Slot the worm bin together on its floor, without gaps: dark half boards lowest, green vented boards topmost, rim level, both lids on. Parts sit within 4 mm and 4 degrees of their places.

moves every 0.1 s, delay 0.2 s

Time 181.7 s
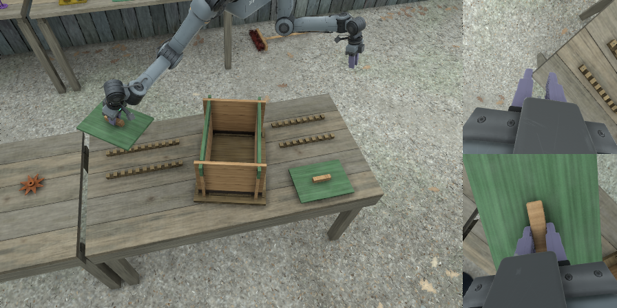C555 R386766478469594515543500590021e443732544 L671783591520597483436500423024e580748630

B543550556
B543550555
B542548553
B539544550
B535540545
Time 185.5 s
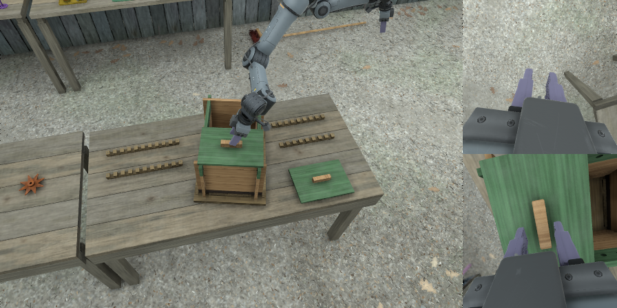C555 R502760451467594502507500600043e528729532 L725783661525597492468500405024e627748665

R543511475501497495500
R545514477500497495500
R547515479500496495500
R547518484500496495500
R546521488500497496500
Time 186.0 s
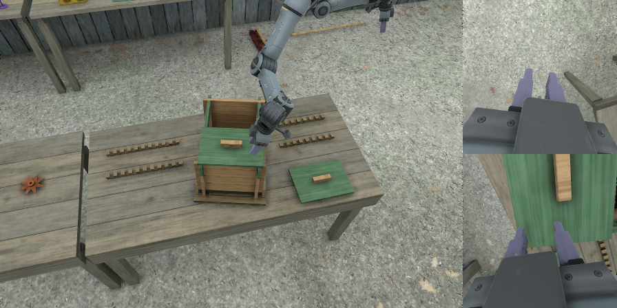C555 R525764437474597501501499600043e540731520 L725783661525597492468500405024e627748665

R545526492500497496500
R544529495500497496500
R542532499500497496500
R541534501500497496500
R541534502500497496500
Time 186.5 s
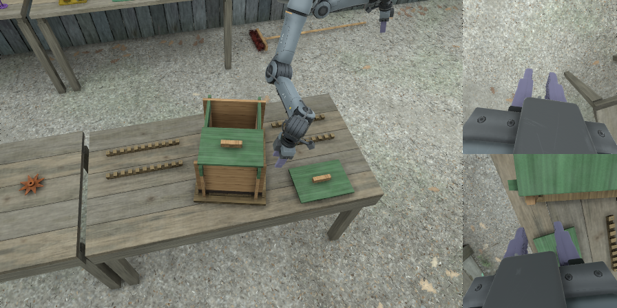C555 R550778432482598501495498600043e556735517 L725783661525597492468500405024e627748665

R541533504500497496500
R540532506500497496500
R540532509500497496500
R541532511500497496500
R540532513500497496500
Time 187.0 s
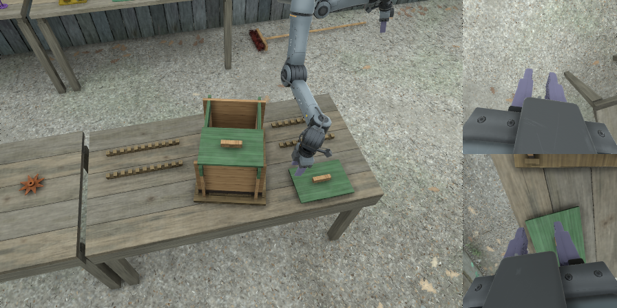C555 R573796433489599500489499599043e574739520 L725783661525597492468500405024e627748665

R539531515500498497500
R539531516500498497500
R538531517500497496500
R537531518500497496500
R533532517500498497500
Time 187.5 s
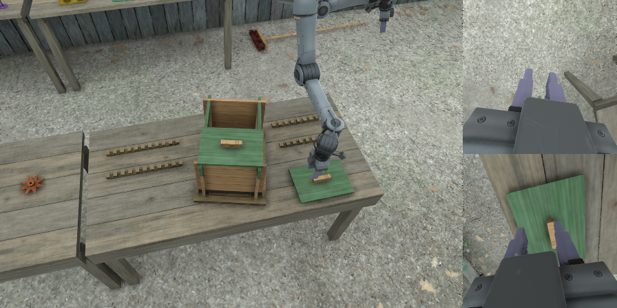C555 R595814441495600500484499599043e589741526 L725783661525597492468500405024e627748665

R527533514500499498500
R517528509500499499500
R508521505
R502511501
R500503500499500499500
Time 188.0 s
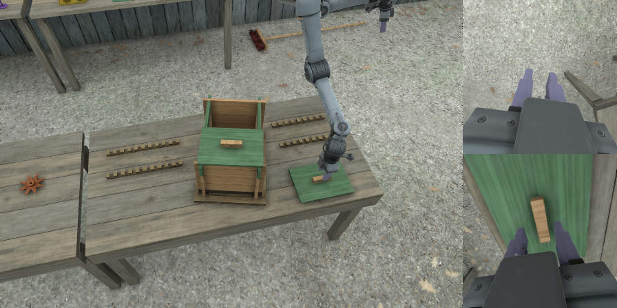C555 R609830448499600500481499598043e597739526 L725783661525597492468500405024e627748665

hold
R500500500500500500500
R500500500
R500501499
R499509500
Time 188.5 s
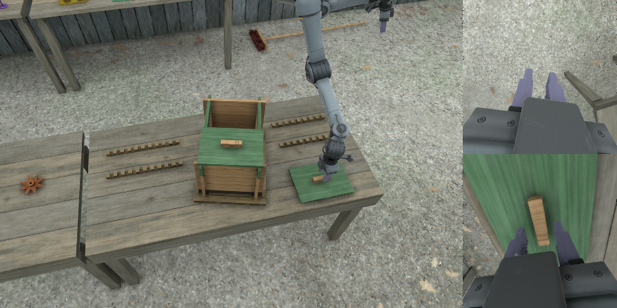C555 R609832448500600500481500598043e597739526 L725783661525597492468500405024e627748665

R499517500
R500520500
R500518500
R500510500
R500503500500500500500
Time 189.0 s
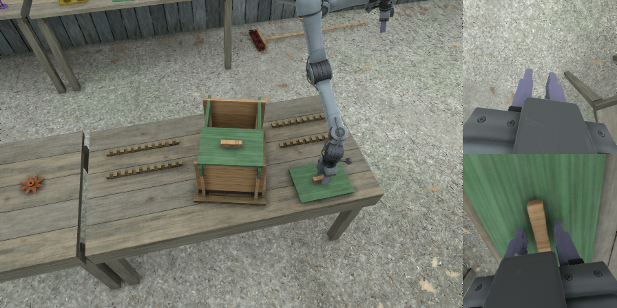C555 R609839448500600500481500598043e597736521 L725783661525597492468500405024e627748665

hold
R500500500500500500460
R499500500500500500460
R499500500500500500460
hold
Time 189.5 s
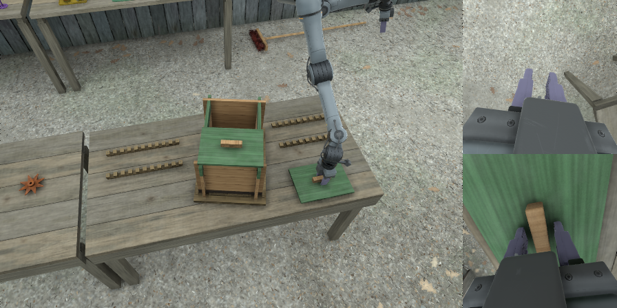C555 R609841448500600500481500598043e597736520 L725783661525597492468500405024e627748665

R501500500500500500472
hold
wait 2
R500498500 L500498500
R500493500e500493500 L500493500e500493500
R500485499e499484499 L501486500e500485501
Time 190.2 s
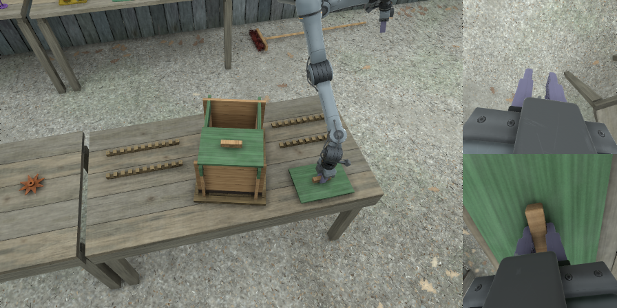C555 R609841448500600500481500598021e597736521 L725783661525597492468500405024e627748665

R501477498e500480500 L501480499e500480501
R500472499e501482505 L500475499e501479497
R500473500e500482505 L500475500e501479496
R500476500e500481503 L500477500e501479498
R500478499e500480500 L499480500e500480500
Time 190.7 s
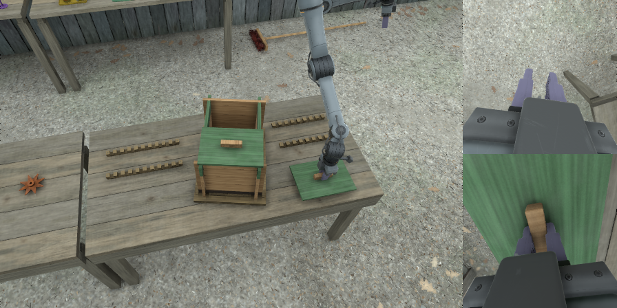C555 R609831448500600500481500598021e597727522 L725772661525596492468500405024e627738664

R500479499e500479499 L500481499e500480501
R500479499e500479499 L500481499e500480501
R500479499e500480500 L500480500e500480501
R500479499e500480500 L500480500e500480500
R500479499e500480500 L500480500e500480500
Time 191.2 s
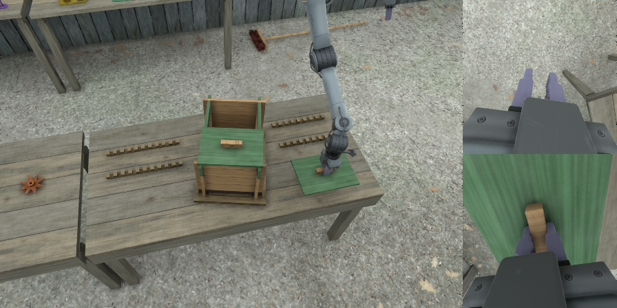C555 R609819448500600500481500598021e597716522 L725761661525597492468500405024e627726664

R501482500e499479498 L500484500e499481503
R501488500e499480495 L500490499e498484505
hold
hold
hold
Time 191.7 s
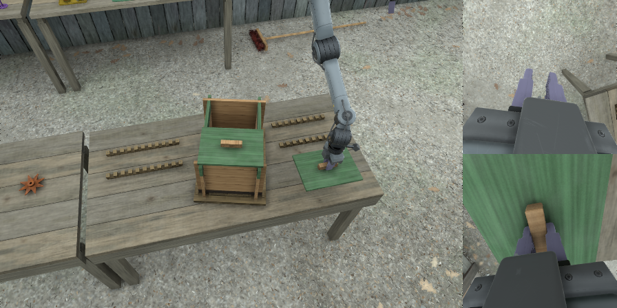C555 R609811448500600500481500598021e597706520 L725753661525597492468500405024e627718665

hold
R500498499
R497495500
R491488504500501500500
R483479508
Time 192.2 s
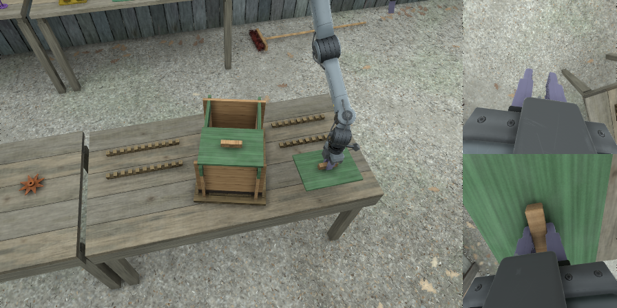C555 R609811448500600500481500598021e597707521 L725753661525597492468500405024e627718665

R473468512500502501500
R468461514500503501500
R467458515500503500500
R467458516 L500500500
R467458516500502500500
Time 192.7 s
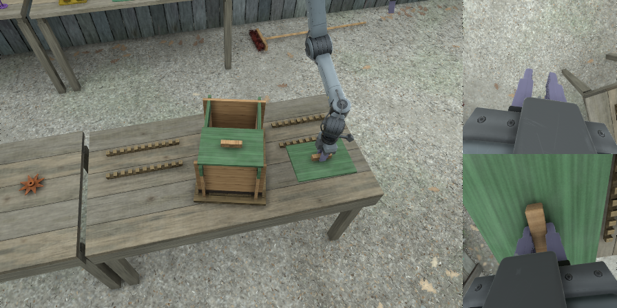C555 R597795454499600500484500599021e589716539 L725753661525597492468500405024e627718665

R466459516501503500500
R465459515501503500500
R463460515500502501500
R461464517500503501500
R459468519500503500500
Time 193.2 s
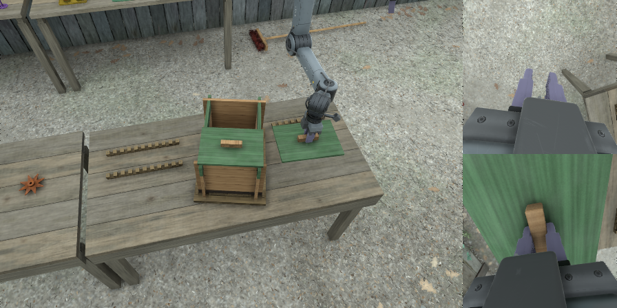C555 R578773464500600500489500599021e567719550 L725753661525597492468500405024e627718665

R456473520500503500500
R453479521501504500500
R450484522501504501500
R450489523500503501500
R449495524500504500500
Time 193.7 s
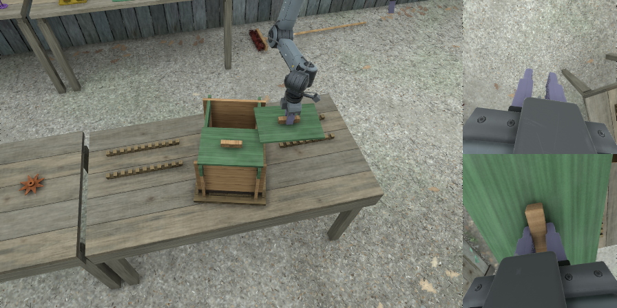C555 R555758476500600500495500600021e553717561 L725753661525597492468500405024e627718665

R450500523500504500500
R449503523500504501500
R449505523500504501500
R450506523501504500500
R452507522501503500500
